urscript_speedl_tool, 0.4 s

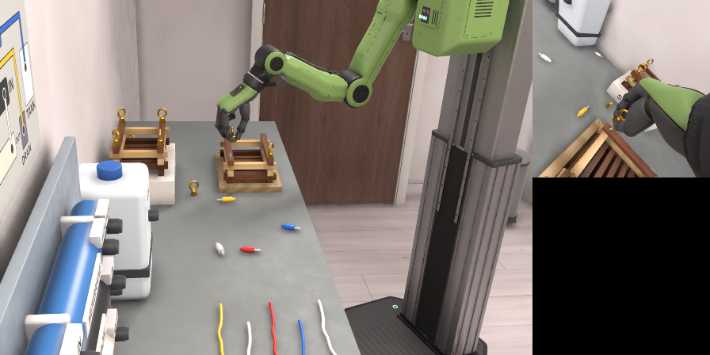R -60 628 1552, 0 100 0, -92 0 -40, 5, tips 15 35 124, 24 55 125, 6 56 125, -10 43 56. Base. Camera 784, 2 43 90, 100 -5 0

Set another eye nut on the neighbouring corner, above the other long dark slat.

speedl(in_tool([0.002, 0.001, 0.001, 0.00, 0.00, 0.00]), a=5)
rq_move(255)
set_thumb([0.000, 0.000, 0.000])
set_index([0.000, 0.000, 0.000])
set_middle([0.000, 0.000, 0.000])
set_ring([0.000, 0.000, 0.000])
set_base([0.010, 0.000, -0.050])
